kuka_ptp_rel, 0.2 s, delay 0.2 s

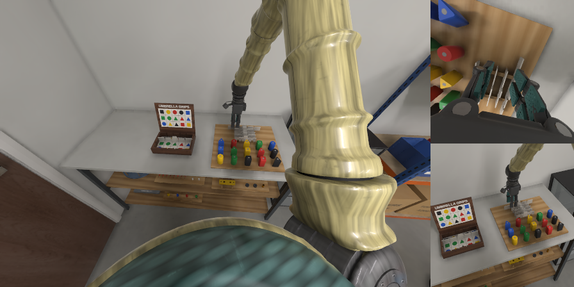R joints 137 13 -13 100 -1 -36 101, 736 -442 107, 0 1 -100, 88 -48 0, 44. Torso joints 611. Base. Head -24 46. Camera 124 -34 661, 64 -28 -72, -41 -91 0

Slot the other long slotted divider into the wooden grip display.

PTP_REL {A1 -0.83, A2 1.76, A3 -0.75, A4 -1.87, A5 -0.47, A6 -0.61, A7 -1.41}
